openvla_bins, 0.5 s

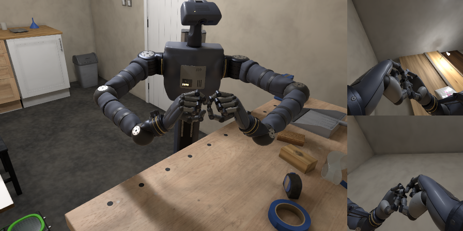R 103 -22 737, 100 7 -2, 5 -85 -53, 7, tips 18 31 107, 18 63 108, 7 44 74, -10 40 66, -22 39 58. L 100 -26 743, -100 4 -8, -1 84 54, 2, tips 18 -34 106, 20 -56 108, 6 -46 63, -10 -43 56, -22 -42 51. Camera 609, 4 -88 -48

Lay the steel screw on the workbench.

134 121 148 128 128 128 18 128 128 128 128 128 128 128 128 128 128 128 128 129 128 129 128 128 128 128 128 128 0 128 128 128 128 128 128 128 128 128 128 128 128 128 128 128
